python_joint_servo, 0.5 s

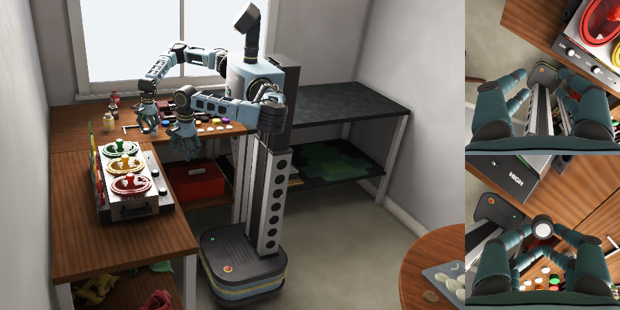R joints 92 57 -108 108 -94 74 -78, 450 -243 135, 0 0 -100, 63 -77 0, 27, tips 19 -21 129, 19 22 131, -19 5 125, -19 -5 125. L joints 115 69 -108 117 -80 91 -14, 418 282 278, 0 0 -100, 50 -87 0, 45, tips 18 31 131, 19 -31 131, -19 -30 131, -19 30 131. Torso joints 754. Base. Camera 775 1530 1013, -35 -80 -49, -93 37 6
right.servo_j([1.607, 1.000, -1.881, 1.882, -1.644, 1.295, -1.369])
right.gripper.move(0.027)
right.move_thumb(0.019, -0.021, 0.129)
right.move_index(0.019, 0.022, 0.131)
right.move_middle(-0.019, 0.005, 0.125)
right.move_ring(-0.019, -0.005, 0.125)
left.servo_j([2.007, 1.209, -1.877, 2.036, -1.391, 1.589, -0.240])
left.gripper.move(0.045)
left.move_thumb(0.018, 0.031, 0.131)
left.move_index(0.019, -0.031, 0.131)
left.move_middle(-0.019, -0.030, 0.131)
left.move_ring(-0.019, 0.030, 0.131)
torso.move(0.754)
base.move(0.000, 0.000, 0.000)

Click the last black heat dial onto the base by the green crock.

right.servo_j([1.640, 0.666, -1.841, 1.781, -1.565, 1.340, -0.528])
right.gripper.move(0.011)
right.move_thumb(0.019, 0.007, 0.117)
right.move_index(0.019, -0.020, 0.105)
right.move_middle(-0.019, -0.018, 0.110)
right.move_ring(-0.019, 0.018, 0.110)
left.servo_j([2.008, 1.210, -1.876, 2.037, -1.390, 1.590, -0.239])
left.gripper.move(0.046)
left.move_thumb(0.018, 0.032, 0.131)
left.move_middle(-0.019, -0.029, 0.131)
